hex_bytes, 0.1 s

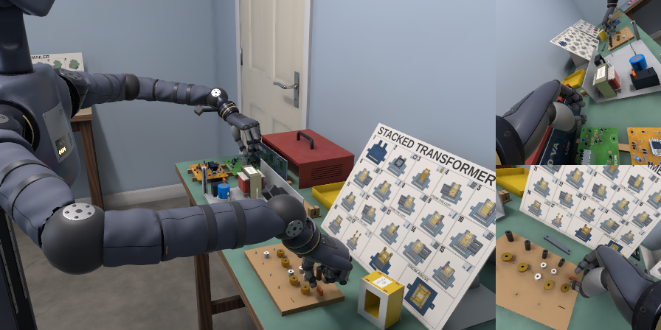R 134 531 728, -7 98 20, 94 0 33, 5, tips 15 32 124, 16 61 125, 6 44 75, -10 40 66, -22 39 59. L -5 486 1346, 24 94 -25, -65 34 68, 14, tips 15 -33 124, 24 -61 126, 6 -61 125, -10 -40 66, -21 -39 60. Base. Camera 1397, -1 37 93, 100 2 0

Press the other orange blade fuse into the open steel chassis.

800800800800800800F1B800800800800800800800800800800800800800800800800800800800800800DB9800800800800800800800800800800800800800800800800800800
